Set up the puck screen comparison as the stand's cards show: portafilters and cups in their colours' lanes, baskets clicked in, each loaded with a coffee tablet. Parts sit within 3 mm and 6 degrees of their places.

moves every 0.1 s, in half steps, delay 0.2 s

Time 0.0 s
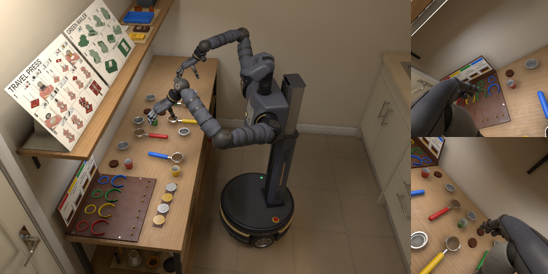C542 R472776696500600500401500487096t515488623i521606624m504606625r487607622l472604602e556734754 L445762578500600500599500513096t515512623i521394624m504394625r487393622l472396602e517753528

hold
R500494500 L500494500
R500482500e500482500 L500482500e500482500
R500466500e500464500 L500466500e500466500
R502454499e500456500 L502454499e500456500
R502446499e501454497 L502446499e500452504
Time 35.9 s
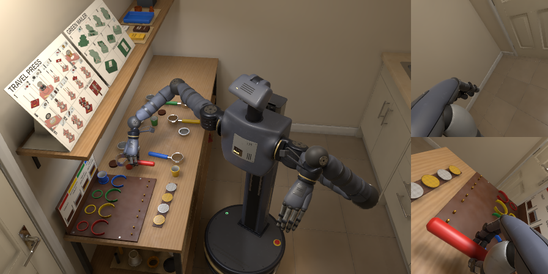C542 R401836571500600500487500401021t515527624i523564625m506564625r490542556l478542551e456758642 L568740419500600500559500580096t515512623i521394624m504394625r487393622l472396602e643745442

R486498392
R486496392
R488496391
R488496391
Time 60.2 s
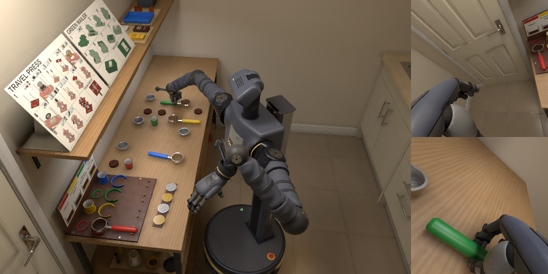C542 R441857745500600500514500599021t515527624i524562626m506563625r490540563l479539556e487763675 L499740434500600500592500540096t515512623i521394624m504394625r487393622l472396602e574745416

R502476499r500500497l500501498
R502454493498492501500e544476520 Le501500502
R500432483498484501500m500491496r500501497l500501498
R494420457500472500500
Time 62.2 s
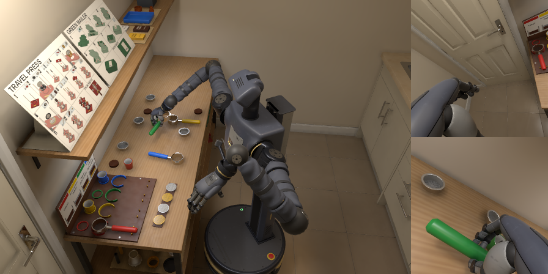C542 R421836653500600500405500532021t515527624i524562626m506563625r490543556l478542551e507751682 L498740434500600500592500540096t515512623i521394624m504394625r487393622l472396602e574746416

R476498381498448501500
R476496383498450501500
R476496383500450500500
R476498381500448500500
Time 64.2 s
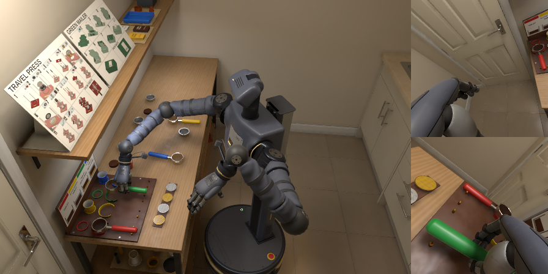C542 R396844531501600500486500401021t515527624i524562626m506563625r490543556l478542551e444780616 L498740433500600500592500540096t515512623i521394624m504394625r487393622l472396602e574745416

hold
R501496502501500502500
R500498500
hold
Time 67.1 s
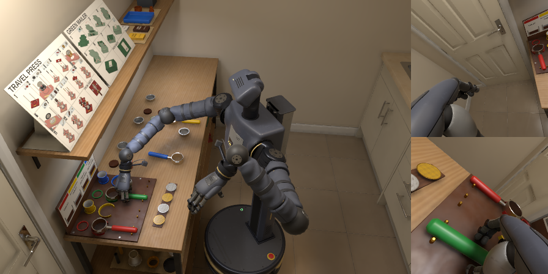C542 R395854531500600500486500401045t515517625i524577625m506576625r490540565l478540557e445785614 L499740434500600500592500540096t515512623i521394624m504394625r487393622l472396602e574745416

R500488500
R500474500l501500501
R509458507500502500500
R523440521
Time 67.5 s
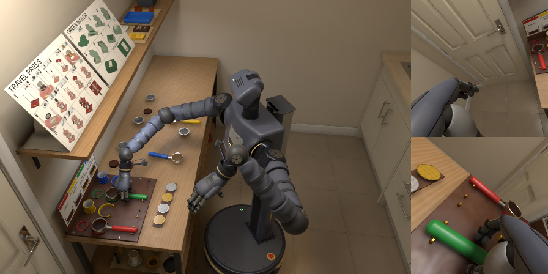C542 R395851531500600500486500401044t515517625i524577625m506576625r490540566l478540559e445784614 L499740434500600500592500540096t515512623i521394624m504394625r487393622l472396602e574745416

R544442541500504500500l500499501e506458573
R564460561e521464595
R577480573499504498500e532472599
R582494575499506498500
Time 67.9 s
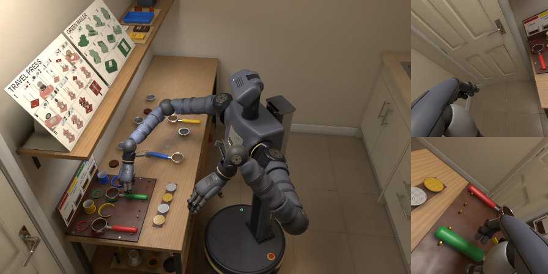C542 R404840539499600500484500401044t515517625i524577625m506577625r490540566l479539560e447776629 L499740434500600500592500539096t515512623i521394624m504394625r487393622l472396602e574745416

R581500578499506498500
R578500581501504497500
R571500584502504499500
R562500590500506500500
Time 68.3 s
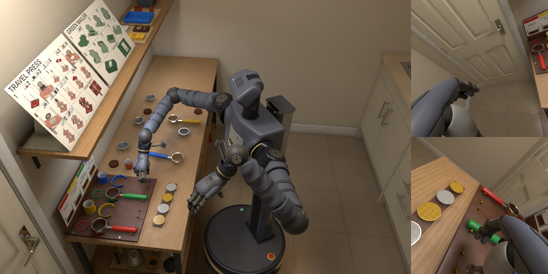C542 R422839556500600500480500402044t515517625i524577625m506577625r490540566l479539560e457772650 L499740434500600500592500540096t515512623i521394624m504394625r487393622l472396602e574745416

R552502598499506498500
R539500603501506497500
R526500606
R512500609500504500500
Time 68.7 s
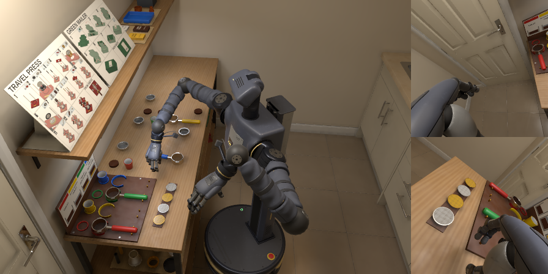C542 R433839577500600500475500403044t515517625i524577625m506577625r490540566l479539560e473766667 L499740434500600500592500539096t515512623i521394624m504394625r487393622l472396602e574745416

R503504608500506500500
R500510605
R499518586501504497500
R500526556
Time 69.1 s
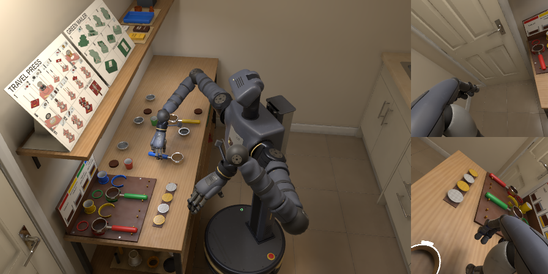C542 R435840600500600500472500404044t515517625i524577625m506577625r490540566l479539560e489759676 L499740434500600500592500539096t515512623i521394624m504394625r487393622l472396602e574745416

R500524528500500500500
hold
hold
hold
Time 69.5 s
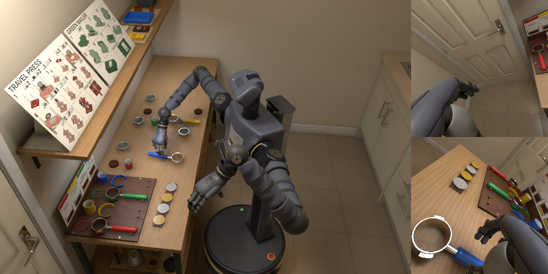C542 R435844608500600500471500404044t515517625i524577625m506577625r490540566l479539560e491757677 L498740434500600500592500540096t515512623i521394624m504394625r487393622l472396602e574745416

hold
hold
R497518499
R497536499
R500548500
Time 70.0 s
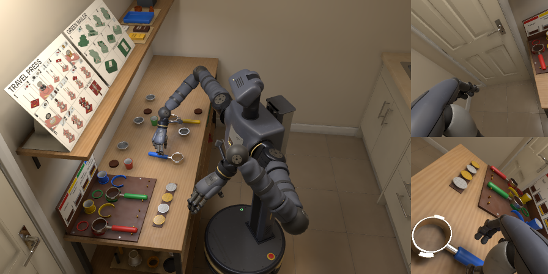C542 R435847608500600500471500404044t515517625i524577625m506577625r490540566l479539560e490758677 L499740434500600500592500540096t515512623i521394624m504394625r487393622l472396602e574745416

R500552500
R500540500
R502524499
R502510499
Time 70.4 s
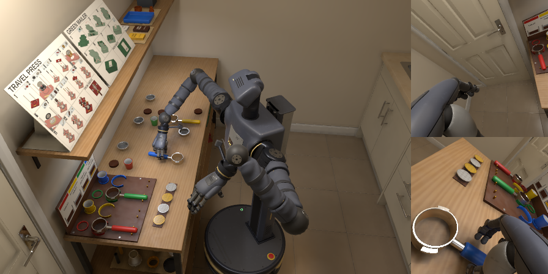C542 R435856608500600500471500404044t515517625i524577625m506577625r490540566l479539560e486761675 L498740434500600500592500540096t515512623i521394624m504394625r487393622l472396602e574745416

R500504500
hold
hold
Rt500505500i500496500m500496500
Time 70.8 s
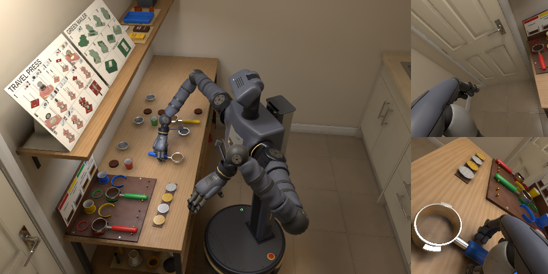C542 R435857608500600500471500404044t515517625i524577625m506577625r490540566l479539560e486762675 L499740434500600500592500540096t515512623i521394624m504394625r487393622l472396602e574745416

Rm500495500
Rt500505500i500495500m500495500
Rt500505500i500496500m500495500
Rt500505500i500496500m500495500
Rt500505500i500496500m500495500
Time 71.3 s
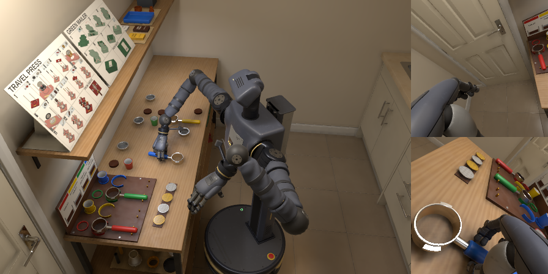C542 R435857608500600500471500404035t515522625i524572625m506571625r490540566l479539560e486762675 L499740434500600500592500540096t515512623i521394624m504394625r487393622l472396602e574745416

Rt500505500i500496500m500495500
Rt500500499i500496500m500495500
Ri500496500m500499500
Ri500496500
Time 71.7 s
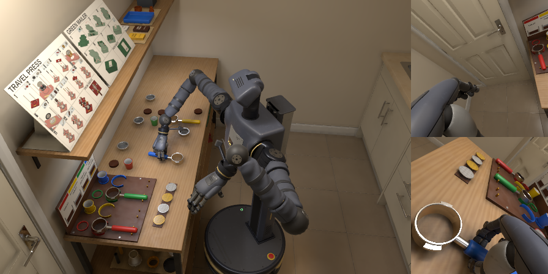C542 R435857608500600500471500404025t515527625i524567625m506566626r490540566l479539560e486762675 L499740434500600500592500540096t515512623i521394624m504394625r487393622l472396602e574745416

Ri500495500
Rt500505500i500499500m500497499
Rt501513497i499496498m500493497r500500498l500501498
Rt502521494i499492497m500490496r500500497l501500497
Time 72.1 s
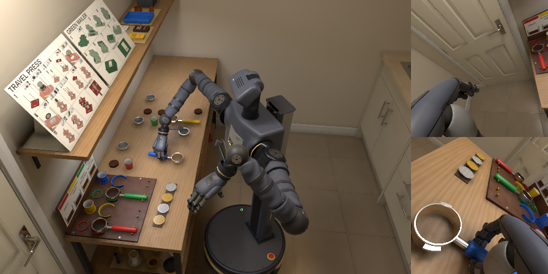C542 R435857608500600500471500404025t515525624i524564626m506565625r490540566l479539560e486762675 L499740434500600500592500540096t515512623i521394624m504394625r487393622l472396602e574745416

Rt502521494i498491497m500490496l501500497
Ri499490497m499489496r500500497l501501497
R500496500r500500497l501500497
R500492500i499490497l500500498
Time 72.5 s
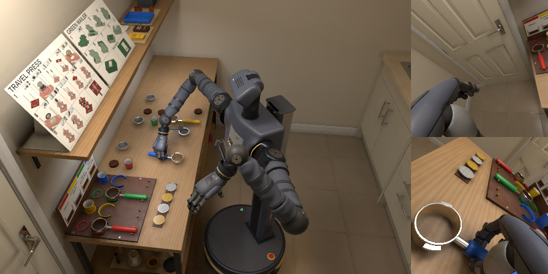C542 R435857608500600500471500404021t516528624i524564625m506564625r490540562l479540556e486762675 L499740434500600500592500540096t515512623i521394624m504394625r487393622l472396602e574745416

R500484500r500500497l500500498
R500472500
R502464499t501520494m500490496r500501497l500501498
R502462499
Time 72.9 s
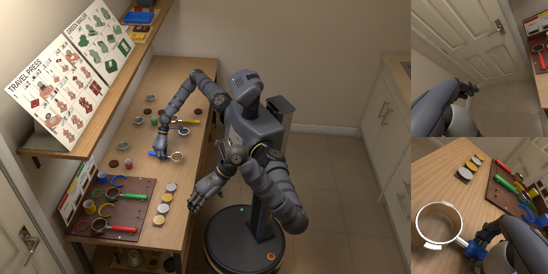C542 R435854608500600500471500404021t516527624i524564625m506563625r490540559l479540554e487761675 L498740434500600500592500540096t515512623i521394624m504394625r487393622l472396602e574745416

R500468500
R500480500r499501499l500501499
hold
hold
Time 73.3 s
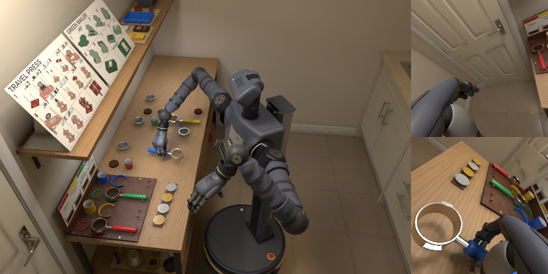C542 R435848608500600500471500404021t516527624i524563625m506563625r490541557l479541552e489758676 L499740434500600500592500540096t515512623i521394624m504394625r487393622l472396602e574745416

Rr500501499l500501499
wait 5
R499488498500506500500
R497478493500514500500
R490476485500528500500
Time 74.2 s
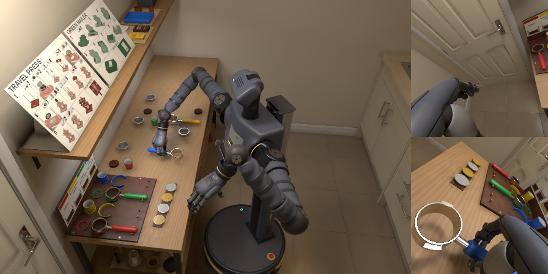C542 R435848608500600500469500405021t515527624i524563625m506563625r490542556l478542551e490758677 L498740434500600500592500540096t515512623i521394624m504394625r487393622l472396602e574745416

R484480476500540500500
R483484472500546500500
R482488470500546500500
R480492471500546500500
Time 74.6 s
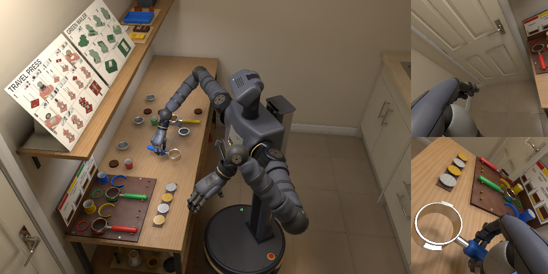C542 R432844604500600500449500414021t515527624i524563625m506563625r490542556l478542551e490758677 L499740434500600500592500540096t515512623i521394624m504394625r487393622l472396602e574745416

R480492469500548500500
R478494470500552500500
R477496468501556502500
R476496466501558502500
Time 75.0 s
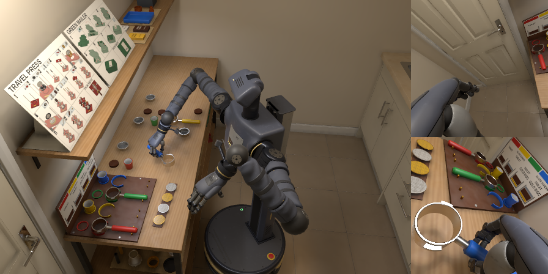C542 R428843598501600500423501436021t515527624i524563625m506563625r490542556l478542551e485761674 L498740434500600500592500540096t515512623i521394624m504394625r487393622l472396602e574745416

R476496466499558503500
R477496468498556501500
R477498468500556500500
R477498468500556500500e441532446
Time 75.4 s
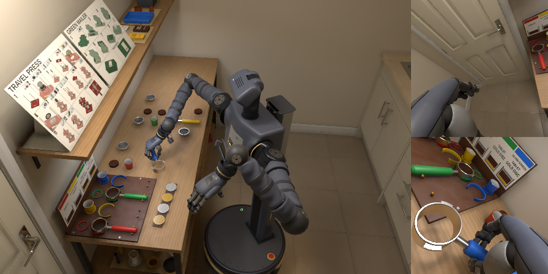C542 R423842591500600500403500474021t515527624i524563625m506563625r490542556l478542551e475769667 L498740434500600500592500540096t515512623i521394624m504394625r487393622l472396602e574745416

R479498467500556500500e442534439
R480496469502556499500e447538435
R482498469502556499500e450536431
R480498469500556500500e453530428
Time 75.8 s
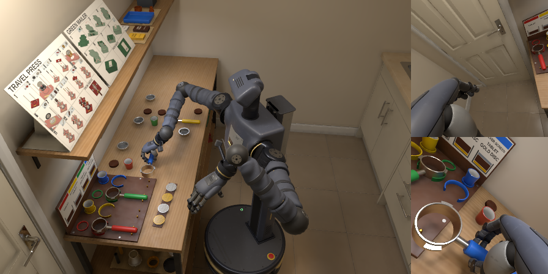C542 R417842583500600500402500521021t515527624i524563625m506563625r490542556l478542551e463777655 L498740434500600500592500540096t515512623i521394624m504394625r487393622l472396602e574745416

R477498468500556500500
R477496468500554500500
R480498469500554500500
R480498469500556500500
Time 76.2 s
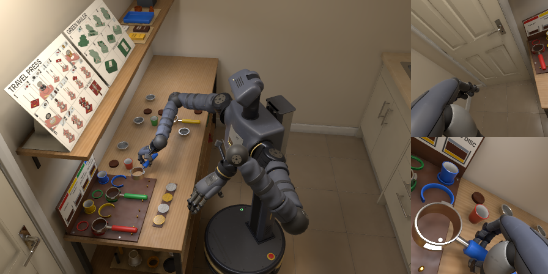C542 R413842577500600500416500555021t515527624i524563625m506563625r490542556l478542551e453783639 L498740434500600500592500540096t515512623i521394624m504394625r487393622l472396602e574745416

R479498467502556499500e474516420
R476498466502554499500e474502420
R476498466500554500500e474488422
R476500466500556500500e476480421
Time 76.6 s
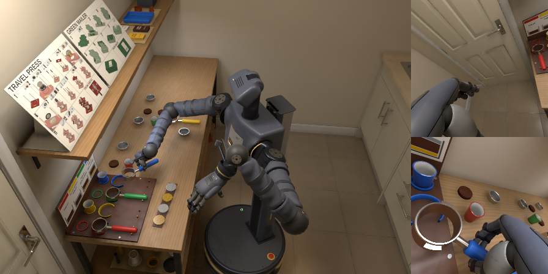C542 R408843570500600500446500584021t515527624i524563625m506563625r490542556l478542551e448787622 L498740434500600500592500540096t515512623i521394624m504394625r487393622l472396602e574745416

R476500466501556502500e478470421
R476502466501554502500e483470421
R477506468500550500500e494490423
R481512473500542500500e501502431
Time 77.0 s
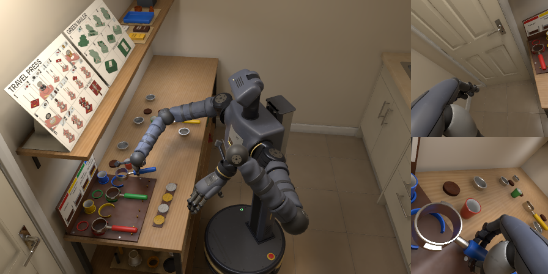C542 R402843562500600500490500599021t515527624i524563625m506563625r490542556l478542551e443782604 L498740434500600500592500540096t515512623i521394624m504394625r487393622l472396602e574745416

R487518482500526500500e507510450
R491514488498512501500e504506471
R498508494
hold
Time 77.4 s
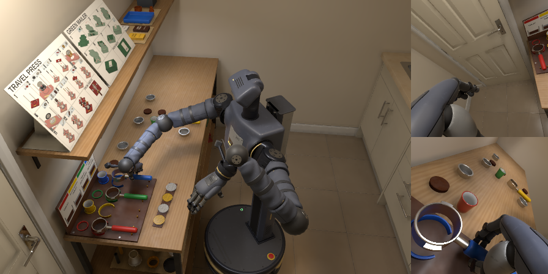C542 R399847557500600500511499599021t515527624i524563625m506563625r490542556l478542551e444783593 L498740434500600500592500540096t515512623i521394624m504394625r487393622l472396602e574745416

hold
hold
R500508500
R499518498500498500500
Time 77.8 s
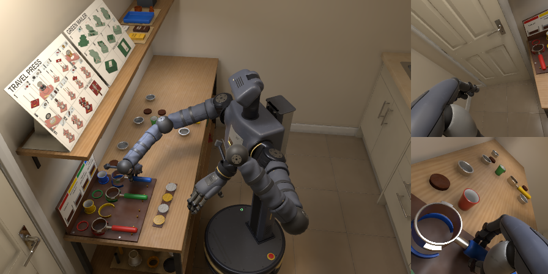C542 R399848557500600500512500599021t515527624i524563625m506563625r490542556l478542551e444783593 L498740434500600500592500539096t515512623i521394624m504394625r487393622l472396602e574745416

R501520497
R500516500501498502500
R500514500
R500514500
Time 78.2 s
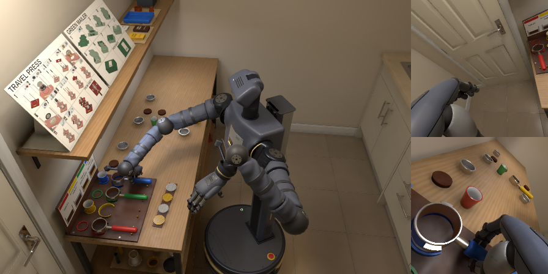C542 R399852557500600500511500599021t515527624i524563625m506563625r490542556l478542551e445785591 L498740434500600500592500540096t515512623i521394624m504394625r487393622l472396602e574745416

hold
hold
hold
R500500500t501511497i499495499m500495498
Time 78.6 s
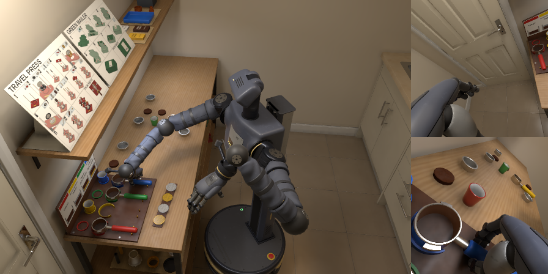C542 R399854557499600500510500599021t515527624i524564625m506563625r490542556l478542551e445786590 L498740434500600500592500540096t515512623i521394624m504394625r487393622l472396602e574745416

Rt500501500i500499500m500499500
R500498500t500498500i500501500m500501500
Rt500497500i500503500m500503500
Rt500497500i500504500m500504500
Rt500493500i500508500m500509500r500499502l500499501
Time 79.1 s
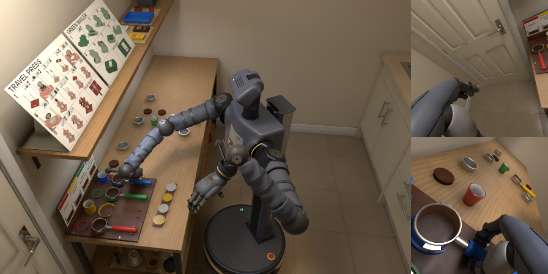C542 R398854557499600500510500599026t515525624i524565625m506565625r490542556l478542551e445786590 L499740434500600500592500540096t515512623i521394624m504394625r487393622l472396602e574745416

Rt500486500i500516500m500516500r500497503l501498505
Rt500486500i500516500m500516500r500499506l500499503
Rr500499504l501498505
Rr500500503l500499504
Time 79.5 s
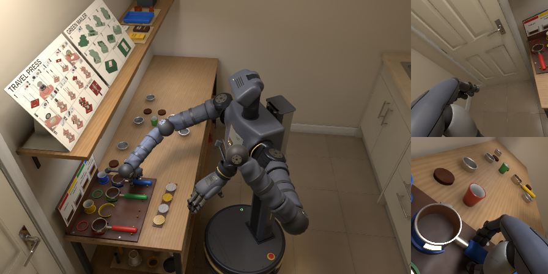C542 R398854557499600500510500599047t515515624i524577626m506578626r490540559l478541554e445786590 L499740434500600500592500540096t515512623i521394624m504394625r487393622l472396602e574745416

Rr500500502
Rm500501500r500500502
Rr500500502l501500501
Rr500500502l501500501
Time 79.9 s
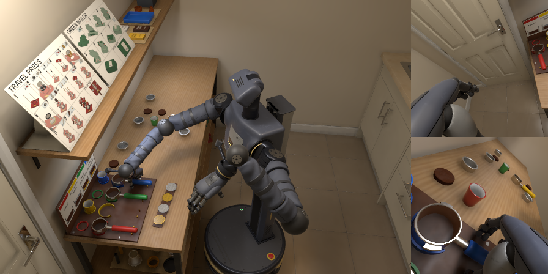C542 R398854557499600500510500599062t515508624i524585625m506585625r490540564l478539558e445786590 L499740434500600500592500540096t515512623i521394624m504394625r487393622l472396602e574745416

Rr500500502
R503498501
R503490501
R500480500
R498458505499496498500
R501432513500488496500
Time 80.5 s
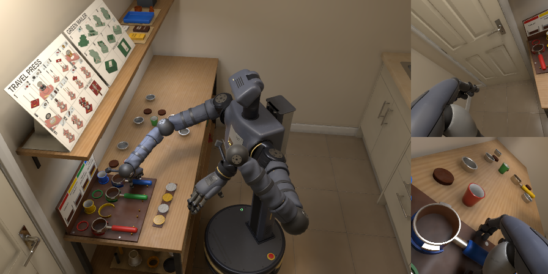C542 R399852557499600500510500599062t515508624i524585625m506585625r490540566l479539559e445785591 L499740434500600500592500540096t515512623i521394624m504394625r487393622l472396602e574745416

R501422536500476494500e479440564
R504428571499464492500e480414598
R507446602502458489500e491404615
R510468616503454486500e506424617
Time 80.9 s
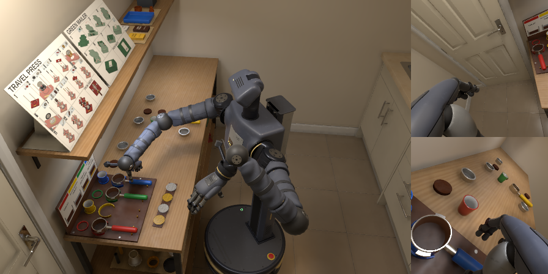C542 R399838562502600500497500600062t515508624i524585625m506585625r490540566l479539559e441773605 L499740434500600500592500540096t515512623i521394624m504394625r487393622l472396602e574745416

R512486620503452486500e522456618
R511496618504452488500e534472616
R509498619506452487500e546484613
R509498619508450488500e552486607
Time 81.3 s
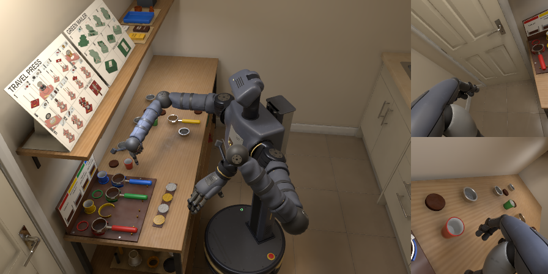C542 R401832587511599505463500593062t515508624i524585625m506585625r490540566l479539559e445761631 L499740434500600500592500540096t515512623i521394624m504394625r487393622l472396602e574746416

R511500618509450490500
R513502617509448490500
R510500616509448490500
R511500618512450491500
